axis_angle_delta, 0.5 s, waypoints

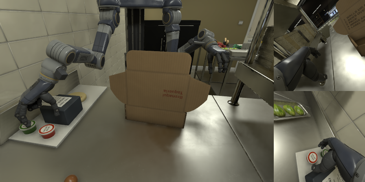R 587 -531 93, 0 1 -100, 32 -95 -1, 72, tips 15 4 125, 23 91 125, 6 90 125, -10 40 66, -21 39 59. L 527 241 166, 41 -9 -91, -89 19 -42, 72, tips 15 -4 125, 24 -90 125, 6 -90 125, -10 -40 66, -21 -39 60. Base. Camera 1059 -322 404, -85 25 -46, 28 96 0

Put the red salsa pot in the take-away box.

right position: -0.1 -0.1 -6.3; rotation: -0.32 -0.32 -0.89 0.1; gripper: 7.2; thumb: 0.0 0.0 0.0; index: 0.0 0.0 0.0; middle: 0.0 0.0 0.0; ring: 0.0 0.0 0.1; little: 0.0 0.0 0.0
left position: 0.0 0.0 0.0; rotation: -0.99 0.14 -0.02 0.1; gripper: 7.1; thumb: 0.0 0.0 0.0; index: 0.0 0.0 0.0; middle: 0.0 0.0 0.0; ring: 0.0 0.0 0.1; little: 0.0 0.0 0.0
base: 0.0 0.0 0.0
